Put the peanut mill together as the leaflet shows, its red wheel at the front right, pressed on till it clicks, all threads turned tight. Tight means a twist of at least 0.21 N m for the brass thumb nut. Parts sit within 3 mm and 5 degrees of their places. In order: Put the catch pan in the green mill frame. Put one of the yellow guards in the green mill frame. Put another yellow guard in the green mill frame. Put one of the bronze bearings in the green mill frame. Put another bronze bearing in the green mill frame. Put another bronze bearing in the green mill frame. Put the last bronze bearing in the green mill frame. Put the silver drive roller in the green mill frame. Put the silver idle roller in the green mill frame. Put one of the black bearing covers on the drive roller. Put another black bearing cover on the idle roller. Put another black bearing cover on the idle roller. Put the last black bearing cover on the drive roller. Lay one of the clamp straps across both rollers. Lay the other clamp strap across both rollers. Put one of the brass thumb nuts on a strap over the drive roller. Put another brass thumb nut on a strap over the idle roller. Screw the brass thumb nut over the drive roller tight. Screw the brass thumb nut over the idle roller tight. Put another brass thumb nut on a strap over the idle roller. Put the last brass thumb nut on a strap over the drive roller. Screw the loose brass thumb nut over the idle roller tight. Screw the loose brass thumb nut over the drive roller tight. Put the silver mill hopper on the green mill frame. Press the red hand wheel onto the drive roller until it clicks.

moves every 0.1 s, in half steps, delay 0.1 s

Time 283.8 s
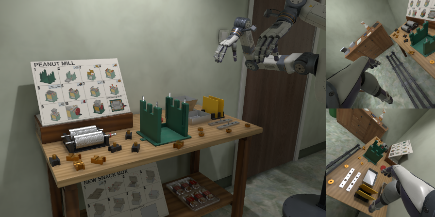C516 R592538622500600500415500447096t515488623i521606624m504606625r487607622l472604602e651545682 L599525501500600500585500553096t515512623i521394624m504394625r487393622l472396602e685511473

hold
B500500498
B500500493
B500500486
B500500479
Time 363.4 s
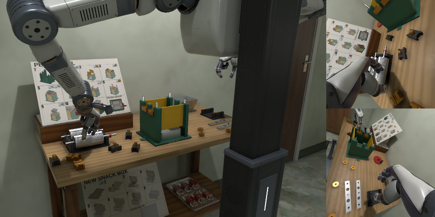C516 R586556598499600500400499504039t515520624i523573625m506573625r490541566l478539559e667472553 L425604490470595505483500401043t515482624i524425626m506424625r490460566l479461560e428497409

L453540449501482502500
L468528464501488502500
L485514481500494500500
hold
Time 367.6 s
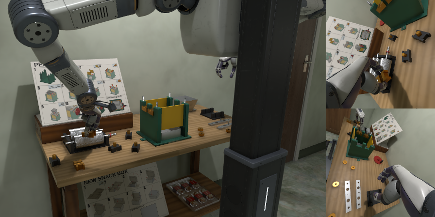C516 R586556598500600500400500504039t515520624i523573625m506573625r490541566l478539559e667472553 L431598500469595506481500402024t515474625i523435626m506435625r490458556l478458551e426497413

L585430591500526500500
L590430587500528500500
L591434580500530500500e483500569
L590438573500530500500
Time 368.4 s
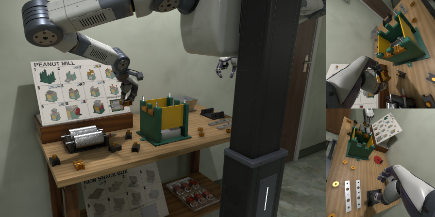C516 R586556598500600500400500504039t515520624i523573625m506573625r490541566l478539559e667472553 L464574530473595517448500415024t515473625i524435626m506435625r490458556l478458551e421498437

L535480519502514499500
L536480521500514500500
L550476528500518500500
L573468540500524500500e502496572
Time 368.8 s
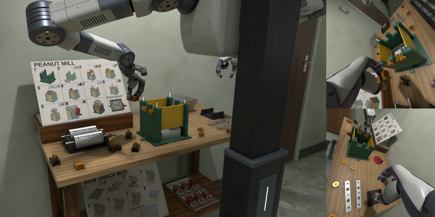C516 R586556598500600500400500504039t515520624i523573625m506573625r490541566l478539559e667472553 L473570535475595520438500422024t515473625i524435626m506435625r490458556l478458551e420498445

L596466547500530500500e507498593
L616470553500532500500e518506613
L630482549500530500500e531520618
L636496544502526499500e546532617
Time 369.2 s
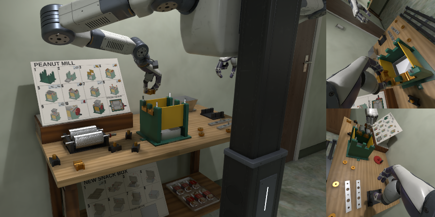C516 R586556598500600500400500504039t515520624i523573625m506573625r490541566l478539559e667472553 L495565545480595525423500436023t515473625i524435626m506435625r490458556l478458551e424500466

L632508535502520499500m499514494r500499500
L622516526502516499500
L599522519500512500500
L569526513500508500500
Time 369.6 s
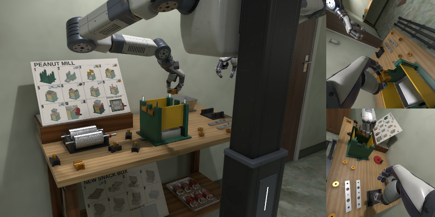C516 R586556598500600500400500504039t515520624i523573625m506573625r490541566l478539559e667472553 L519567551483595528416501446023t515474625i523435626m506435625r490457556l478458551e436508485

L539532509
L515534504502502499500
L504530498
hold
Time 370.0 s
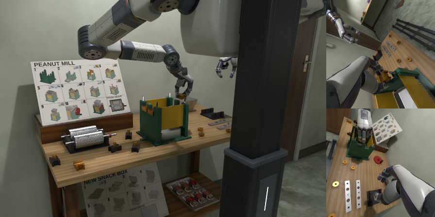C516 R586556598500600500400499504039t515520624i523573625m506573625r490541566l478539559e667472553 L524573552483594528415500448023t515474625i523435626m506435625r490457556l478458551e440512488

hold
hold
hold
L501500502500502500500
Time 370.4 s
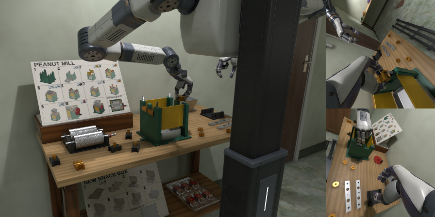C516 R586556598499600500400499504039t515520624i523573625m506573625r490541566l478539559e667472553 L524575551483594528415501448023t515474625i523435626m506435625r490457556l478458551e440514487

L501502502501504502500
L500510500
L500516500
L499524498
